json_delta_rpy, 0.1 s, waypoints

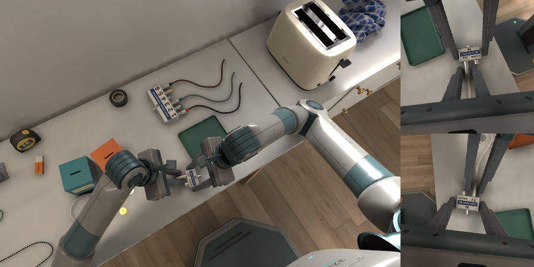R 461 56 818, 11 43 -90, 97 -25 0, 62. L 485 100 818, -11 -43 -90, -97 25 0, 23. Camera 316 162 1649, 29 -22 -93, -51 -86 4

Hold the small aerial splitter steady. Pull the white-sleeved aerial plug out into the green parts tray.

{"right": {"position": {"x": -0.3, "y": -0.2, "z": 1.0}, "rotation": {"roll": -0.4, "pitch": -0.2, "yaw": -0.5}, "grip": 0.46}, "left": {"position": {"x": 0.2, "y": 0.0, "z": 0.0}, "rotation": {"roll": -0.3, "pitch": 0.3, "yaw": -0.5}}}
